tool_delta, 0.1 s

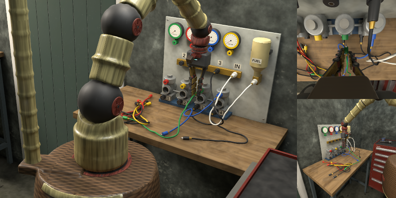R 225 615 1535, 0 100 1, 85 0 -52, 13. Base. Camera 746, 1 39 92, 100 -3 0

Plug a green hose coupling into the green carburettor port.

R503500500500500500487 B500500500
